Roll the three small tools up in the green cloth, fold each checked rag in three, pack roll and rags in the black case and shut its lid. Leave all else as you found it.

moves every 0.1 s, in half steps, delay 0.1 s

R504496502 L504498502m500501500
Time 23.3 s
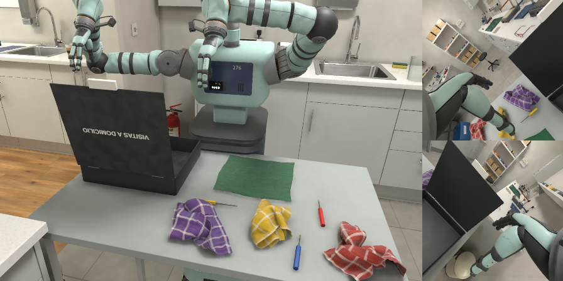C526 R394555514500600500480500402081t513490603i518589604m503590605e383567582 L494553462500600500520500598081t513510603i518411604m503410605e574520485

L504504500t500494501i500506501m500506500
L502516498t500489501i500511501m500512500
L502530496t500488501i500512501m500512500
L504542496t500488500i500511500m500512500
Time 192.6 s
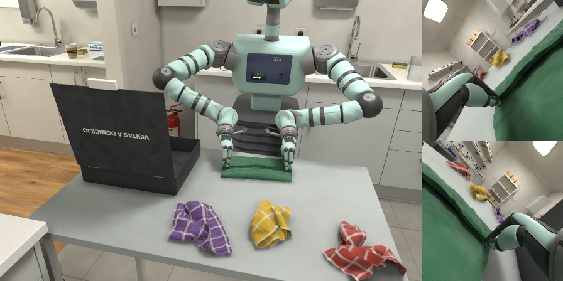C526 R513642501497592460493460409000t510535605i515542605m505538553e452578561 L566642497497591460506540591000t513465606i514455606m505463553e639590523

R500498502500500502500
hold
R500496502
Rt504516494i502486494
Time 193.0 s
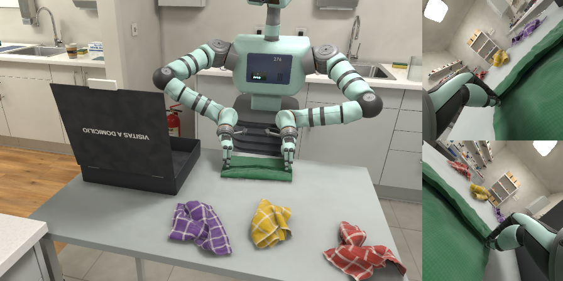C526 R513642501497592460494460409000t510535605i515542605m505538553e452578561 L566642497497591460506540591000t513465606i514455606m505463553e639590523

Rt504509496i501493497m500500502 L502496502t501489496i502512495m500500502
R500496502t503496499i499506500m500500505 Lt500503499i500498499m500501506
Rt502488500i497516501m500499509 L502496502t500513499i499488500m500501507
Rt503487500i498517500 Lt500515499i499488499m500500505
R502496502 L500496502m500500502
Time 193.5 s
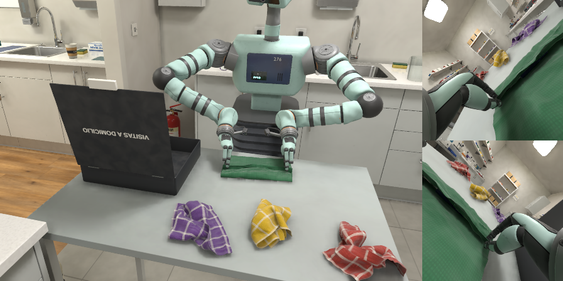C526 R513642501496592460494460409004t512528605i513551606m505537560e452578561 L566642497497591460506540591003t513471605i514449606m505464559e639590523

Ri499504500m500500502 Lt500505500m500500502
Rt500499500i500501500 Lt500501500
Lm500500502
Ri500499500
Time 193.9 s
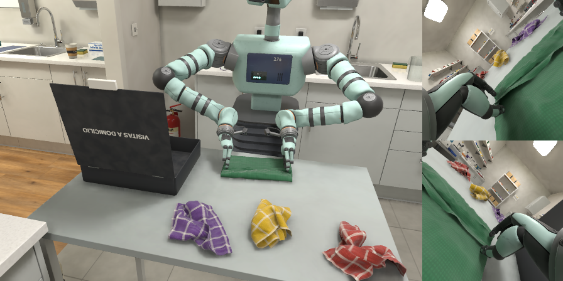C526 R513641501496592460494460409014t513521605i513558605m505536563e452578561 L566641497497591460506540591014t513479605i513442605m505464562e639590523

R500494502 L500494502
hold
R502492502 L502492502
R502488502 L502490502
R500486502 L500486502e498490496
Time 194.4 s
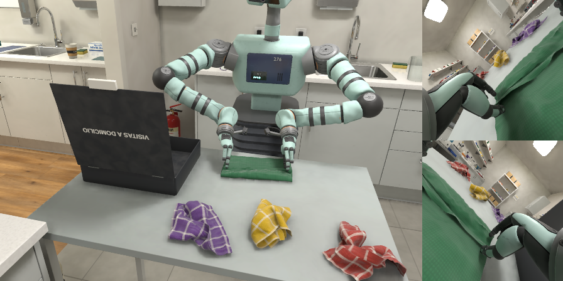C526 R513640501497592460494460409014t513521605i513558605m505536563e452577561 L566640497497591460506540591014t513479605i513442605m505464562e639590523

R500480502 L500480502e498488496
R500474500 L500474502e500488496
R502470500 L502470502e502488496
R502470502 L502470502e502488496
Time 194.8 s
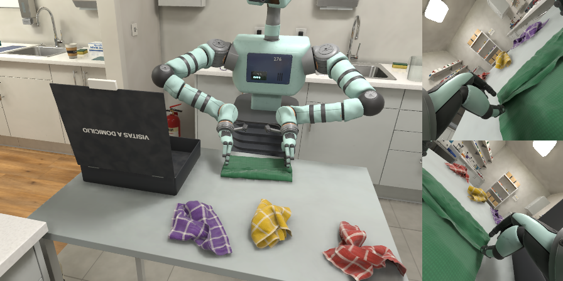C526 R513636501496592460494460409014t513521605i513558605m505536563e451574561 L566636497497591460506540591014t513479605i513442605m505464562e640587522

R500480502 L502480502e500492498
L500490502e498498500
R502496502 Le498500500
hold
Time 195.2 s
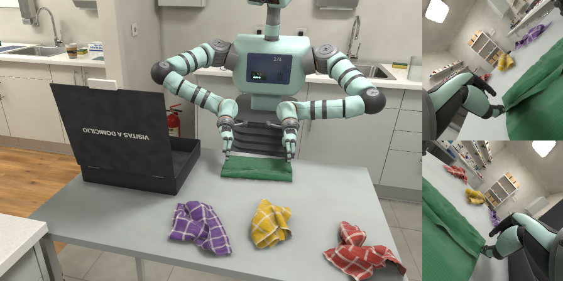C526 R513633501496592460494460409014t513521605i513558605m505536563e450572561 L566633497497591460506540591014t513479605i513442605m505464562e640586522

hold
hold
R500498502
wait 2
R500496506502500498500t500498500i500501500 L502496506502500500500t500502500i500499500
R501494512506500498500 L503494512506500500500
R505492520512502499500i500501500 L503494516512502499500
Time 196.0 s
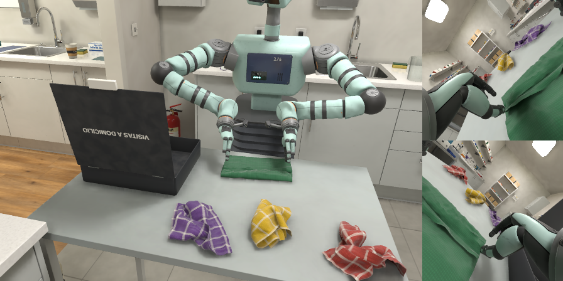C526 R513633502497592461493461408015t513520605i513558605m505536563e450572562 L566633498497592461506539592015t513480605i513441605m505464563e641586522

R506492526516502499500 L505492520516502499500
R506490530518502499500 L504490526518502499500
R506488534522504499500 L506490530522504497500e506480496
R508492539524504497500 L506492534524504497500e506478494
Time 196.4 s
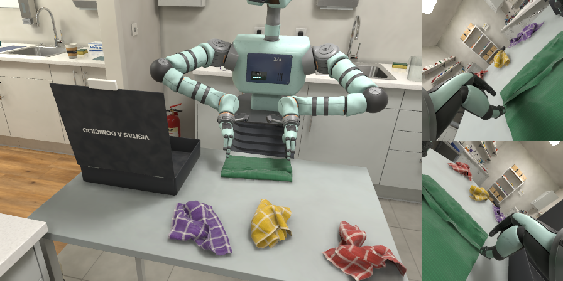C526 R514632508497596473491473404016t513519605i513559605m505537563e450568562 L567632503498596473508527596016t513481605i513441605m505463563e642583521

R508496539524502497500 L506496536524502497500e504484498
R508500539524500497500 L506500536524500497500
R508502539524500497500 L508502537524500497500
R506504534522500499500 L506504534522500497500
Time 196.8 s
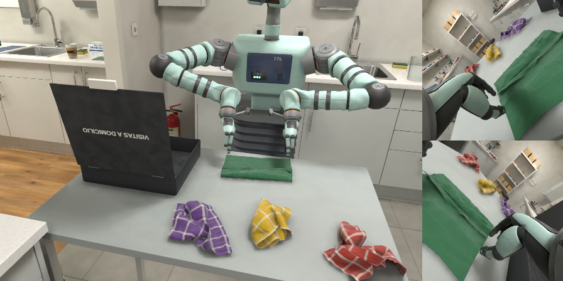C526 R515632517499600492490492401016t513519605i513559605m505537563e450564561 L568632512499600492510508599016t513481605i513441605m505463563e643581521

R504502528518500499500 L504504528518500497500
R505502522512500499500 L503502520512500499500
R503500514508500498500 L503500514508500500500
R502498508 L501500510
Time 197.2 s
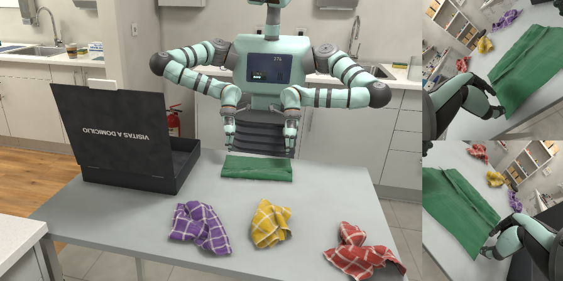C526 R516633523500600504490504401016t513519605i513559605m505537563e450563561 L569633517500600504510496599016t513481605i513441605m505463563e644580521

R502498504502500500500 L502498506502500500500
L500496502
hold
Rt500502500i500499500 L500498502t500498500i500501500
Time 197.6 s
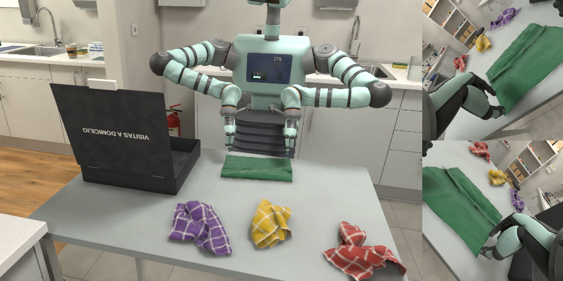C526 R516634523500600506490506401016t513519605i513559605m505537563e450563561 L569633518500600505510495599016t513481605i513441605m505463563e644580521

R500500502t500506499i500495499m500500499 L502500502t500495499i500502500
R500504502498500500500t500502500i500498500m499500500 L502504502498500500500t501489497i501509498m500500498
R502508502m499500500e506504494 L500508500496500500500t500499500i499500500m499500500
R504510502496500500500m500500501 L500512500t500495499i500505499m500500499
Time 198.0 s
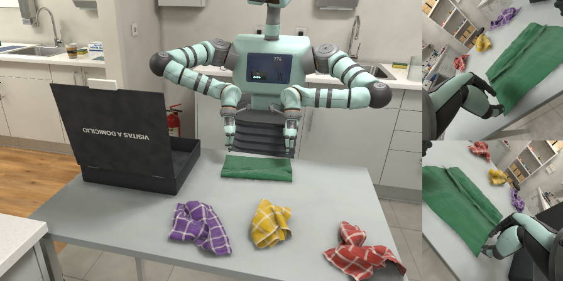C526 R516635523500600505490505401012t513522604i513556605m505536562e450564561 L569635518500600504510496599007t513474603i514446604m505463562e644582521

R504514502496500502500 L502516498496500500500t499505501i499497501m500500501
R502518502496500502500 L502518498494500500500
R502520502496500500500 L502518500
R502518502496500500500 L502518500496500502500
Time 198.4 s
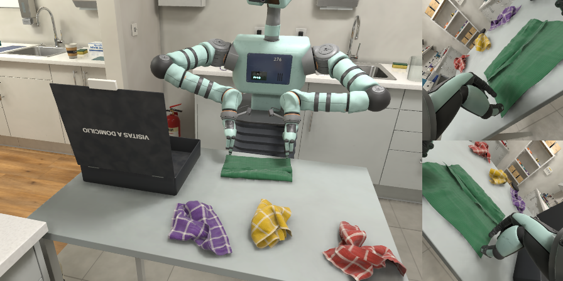C526 R517639523500600502490502401013t513522605i513557605m505536563e451568560 L570639517501600501510498599011t513477604i513444605m505464562e644585522

R502516502 L502516500
R502514502498500500500 L502514502
R502510502 L500510502
R500506502 L500504502
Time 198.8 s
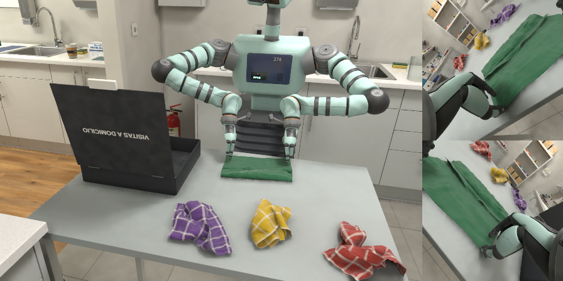C526 R517643523500600500490500401013t513522605i513557605m505536563e451571560 L570643517500600500510500599013t512479604i513443605m505464562e644588523

L500500502
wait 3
Ri500501500
hold
L500498502
hold
Rm500500499
Ri499500500
hold
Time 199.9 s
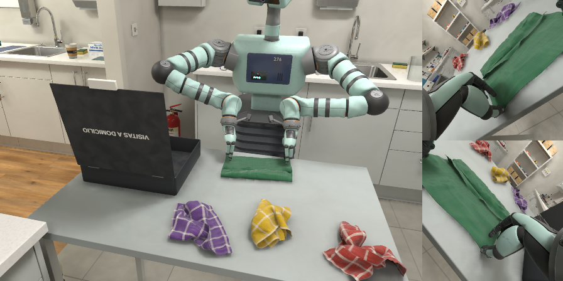C526 R517643523500600500490500401013t513522605i512557605m505536562e451571560 L570644517500600500510500599013t512479604i513443605m505464562e644588524

Rt500506500i500495500 Lt500495500i500504500
R500498500 L498498500
R500498498i501494500 L498498498i500505500
R500498496t500505500i501494500 L500498498t500496500i500505500
Rt500505500i501494500 L500498498i500505500
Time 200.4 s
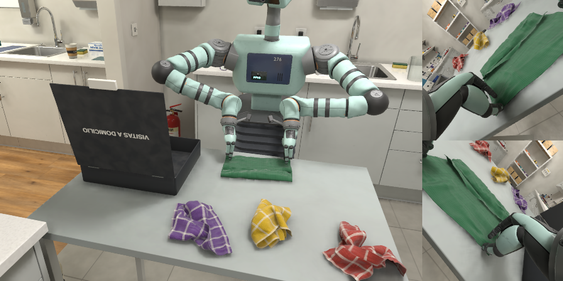C526 R517643522500600500490500401004t513528605i513551606m505536562e451571560 L569643516500600500510500599005t512474604i513448605m505464562e644588523

R500498498t500505500i500494500 L500500498t500497500i500505500
R500498498t500505500i501494500 L500500498t500496500i501505500
R500498498t500505500i501494499 L500500498t500496500i501506500
R500498498t500506500i501493498 L500500496t500496500i501506499
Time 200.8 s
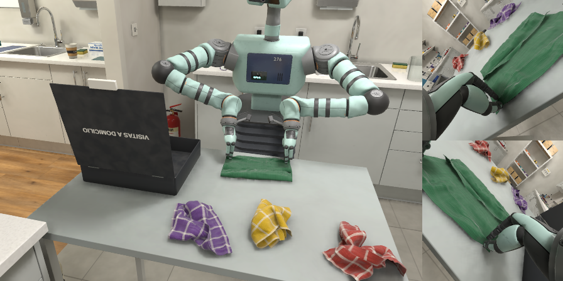C526 R517643522500600500490500401000t513533605i514546606m505536562e452571560 L569643515500600500510500599000t513469604i514453606m505464562e644588523

R500498496t500507499i501493498 Lt500496500i501506499
Rt500505499i500496499 L500500500t500496500i501506498
Rt501510496i501492497 L500498500t500495500
Rt501517494i502485494m500500498 Lt500496499i500504499
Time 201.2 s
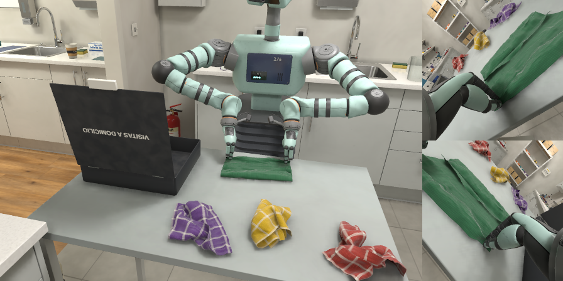C526 R517643521500600500490500401000t512533606i514545606m505536562e452571560 L569643514500600500510500599000t513468605i514456606m505464562e644588523

Rt502522492i504481492m500500497 Lt501490496i502510496m500500498
Lt502483493i503517493m500500497
Rm500500497 Lt502481492i503518492
Lm500500497
Rm500500497
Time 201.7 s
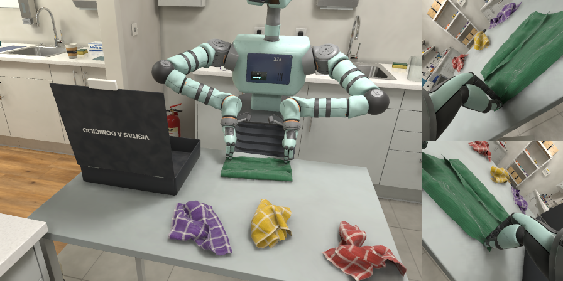C526 R517643521500600500490500401000t512534606i514545606m505537558e452571560 L569643514500600500510500599000t513469605i515458605m505463559e644587523

Lm500500497
Rm500500497
R500494500 L500494502m500500497
R500488500m500500498 L500488500
R500484500m500501498 L500484500m500500498
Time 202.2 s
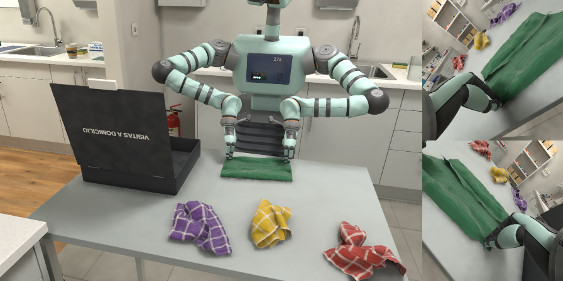C526 R517642521500600500490500401000t512534606i514545606m505537554e452570560 L569643514500600500510500599000t513469605i515458605m505463555e644587523

R500480498 L500480498m500499498
R500476496 L500476496
R498474494 L500476494
R498476492 L501476490
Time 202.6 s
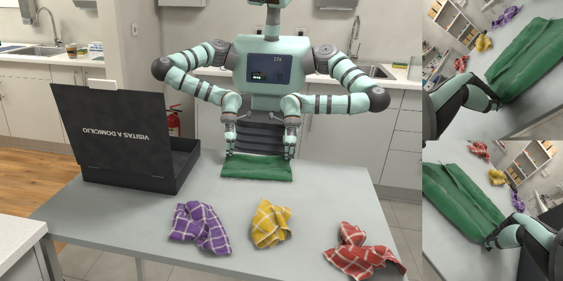C526 R517638519500600500490500401000t512534606i514545606m505538553e451567560 L569638513500600500510500599000t513469605i515458605m505462553e645584522

R498478492 L500478492
R498480494 L500480494
R500484496 L500484494
R500488496 L500488496
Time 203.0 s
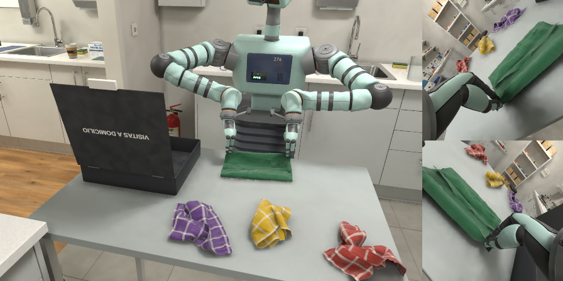C526 R516634518500600500490500401000t512534606i514545606m505538553e451564560 L569634511500600500510500599000t513469605i515458605m505462553e645581522

R500492498 L502490498
hold
R500496502
hold
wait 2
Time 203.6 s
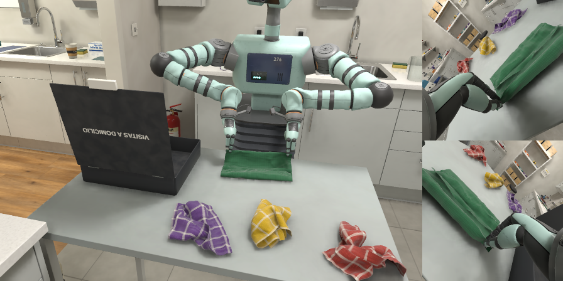C526 R516633517500600500490500401000t512534606i514545606m505538553e451564560 L569634510500600500510500599000t513469605i515458605m505462553e645581522

R500496498502500500500 L500496500502500500500
R498492494 L498492496
R497488490504500500500e504484496 L498488492504498498500
R497488486508500500500 L499486490508498498500
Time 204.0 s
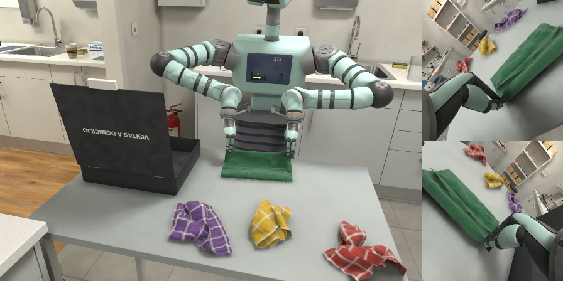C526 R516632515500600503490503401000t512534606i514545606m505538553e451562560 L569633509500600502510498600000t513469605i515458605m505462553e645579521

R497484482510498499500 L497486488510500501500
R495482478510498499500 L497484484510500499500
R493482476510498499500 L497482482510498499500
R493484476510500499500 L497484480512498499500
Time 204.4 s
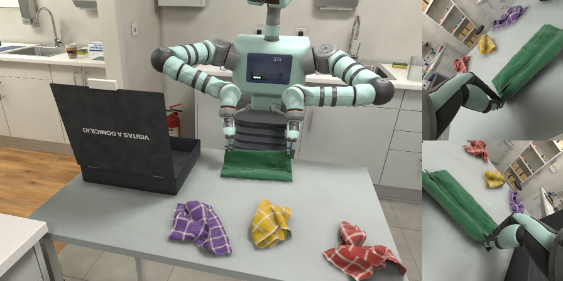C526 R515629511501599511491511401000t512535606i514545606m505538553e452558559 L568630505501599510509490599000t513469605i515458605m505462553e645576520

R493486476512500499500 L495486478512498499500
R496486474512500499500 L495486476512500499500
R496488474512500499500 L495488476512500501500
R494492474512500499500 L496490474512500501500
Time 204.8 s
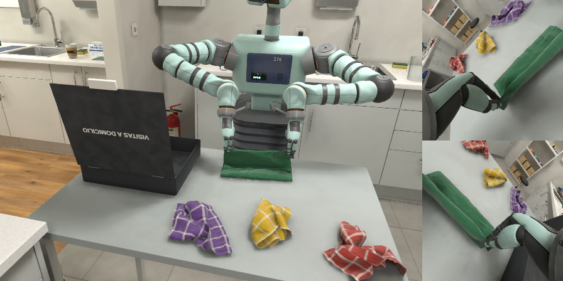C526 R513627505502598521491521403000t512535606i514545606m505538553e454556557 L567627500502598520508480598000t513469605i515458605m505462553e643574520

R496494472512500499500 L496494474512500499500
R496496474512500499500 L498496474512500499500
R494498474512500501500 L496498474512500499500
R494502474512500501500 L496502474512500499500
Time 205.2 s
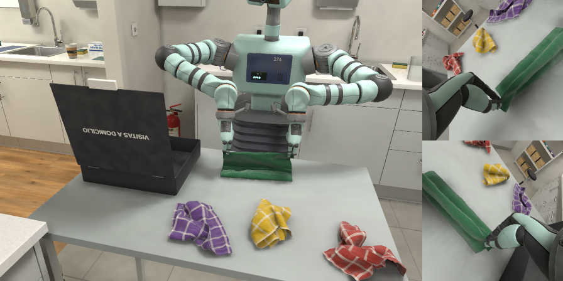C526 R512627498502595530492530405000t512534606i514545606m505538553e458556554 L566627494502595530508470595000t513469605i515458605m505462553e640574519

R496506474512500499500 L496506474512500499500
R496508474512500499500 L498508474512500499500
R495510476510500499500 L497510476512500499500
R495512478510500499500 L495512476510500501500
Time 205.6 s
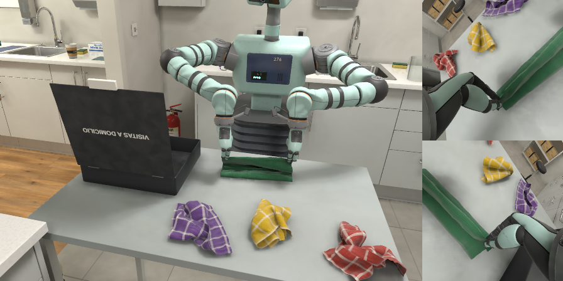C526 R511629492503592540492540409000t512535606i514545606m505538553e463559550 L565629488504592540507460591000t513469605i515458605m505462553e636575518

R495514480512500501500 L495514478510500501500
R495516480510500501500 L497516482510500499500
R497518482510500499500 L499518482510500499500
R497520484510500499500 L499520484510500499500
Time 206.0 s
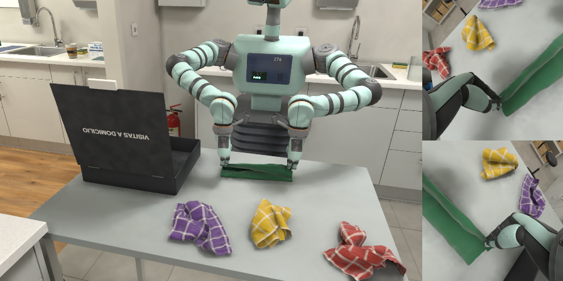C526 R510633488504588548492548413000t512535606i514545606m505538553e469564547 L564633483504588548507452587000t513469605i515458605m505462553e631578517

R497520484510500499500 L499520484510500499500
R497520488510500501500 L497520486510500499500
R497520490508500500500 L499520490508500500500
R498516494506500500500 L500516494506500500500
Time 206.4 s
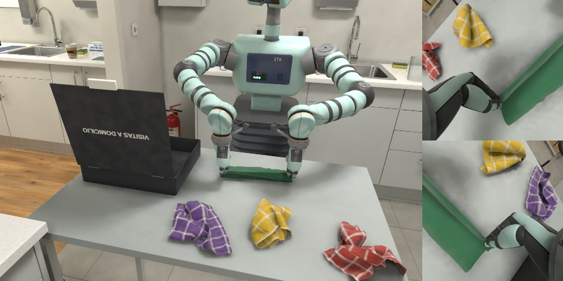C526 R510638484505583555493555417000t512535606i514545606m505538553e476569544 L564638480504584555507445583000t513468605i515458605m505462553e626580517

R498510496504500500500 L500510498504500498500
R498506500504500500500 L500506498504500500500
R500502502 L500502500502500500500
hold
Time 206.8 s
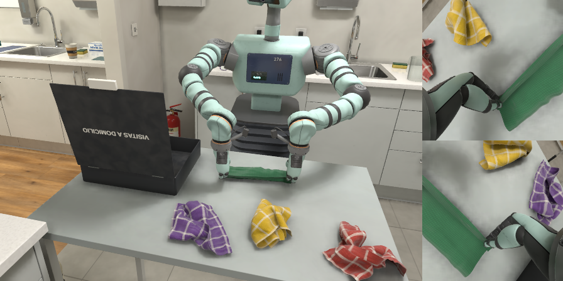C526 R510641483505582558493558419000t512535606i514545606m505538553e479571543 L563641479505582558507442581000t513468605i515458605m505462553e623582517

hold
hold
hold
R500492506496500500500 L502492506496500500500
R500486508494500500500 L502486508494500500500
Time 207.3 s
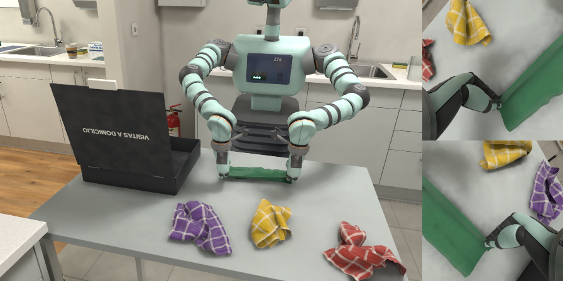C526 R510640483505582557493557418000t512535606i514545606m505538553e478571543 L564640479505583556507444582000t513468605i515458605m505462553e624581517

R501480512492500502500 L501480512494500502500
R501476516490500501500 L503476516490500501500
R503470520488500501500 L505470520488500501500
R505468524486500501500 L505468524486500501500
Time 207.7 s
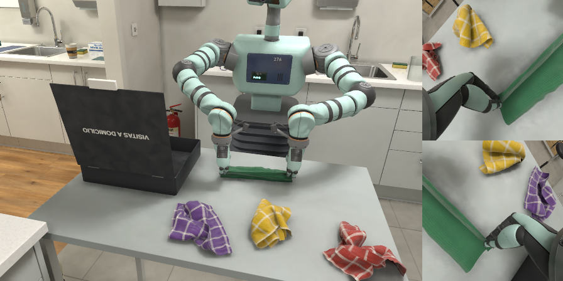C526 R510636486504587550492550414000t512535606i514545606m505538553e471566546 L564636482504587550507450586000t513468605i515458605m505462553e629579517

R504470528486500501500 L504470528484500501500
R504472532486500501500e469470516 L504472530486500501500
R506476534484500501500 L506476532486500501500
R506480536484500501500 L508480535486500501500
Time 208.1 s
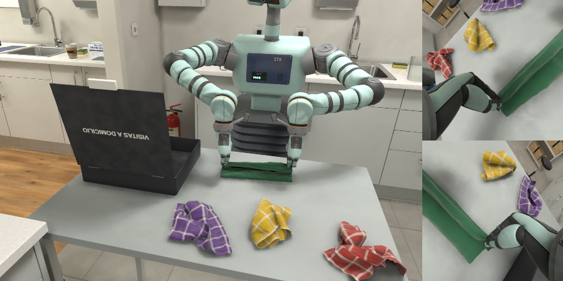C526 R511631492503592539492539408000t512535606i514545606m505538553e463559550 L565630488503592539508461592000t513468605i515458605m505462553e636576518

R506480538486500501500 L508482537486500501500
R506484538486500501500 L508486539484500501500
R506490536486500501500 L506490538486500501500
R508496537486500501500 L506496536488500501500
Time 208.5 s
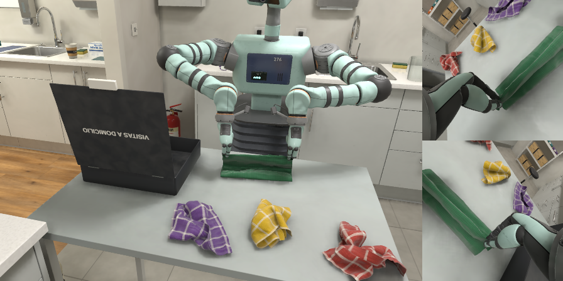C526 R512628500502596527491527404000t512535606i514545606m505538553e457556555 L566628495502596527508473596000t513468605i515458605m505462553e641574519

R508502539488500501500 L508502537486500501500
R506506538488500501500 L508506539486500501500
R506508538488500501500 L506508538488500501500
R506510538488500501500 L506510536488500499500
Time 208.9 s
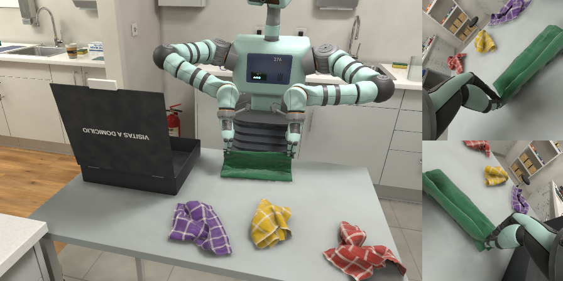C526 R514630508501598517491517402000t512535606i514545606m505538553e454556558 L568630503501599517508483598000t513468605i515458605m505462553e644575520

R506512536488500501500 L506512536488500499500
R506516534488500501500 L506514536488500501500
R506518532488500501500 L506518532490500501500
R504520530490500501500 L506520530490500499500
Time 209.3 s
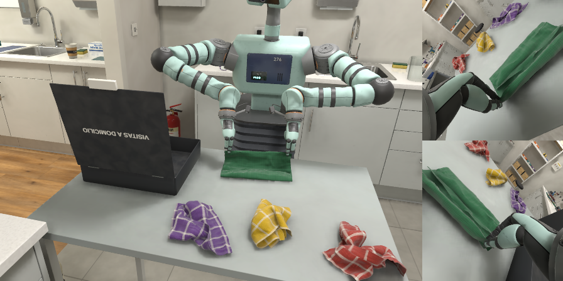C526 R515633515500600508491508401000t512535606i514545606m505538553e452560559 L569634510500600508508492599000t513468605i515457605m505462553e644578521

R504524528490500499500 L506524528490500499500
R504524526490500499500 L504524526490500501500
R505522522494500502500 L503522522492500502500
R503520516496500502500 L503518516
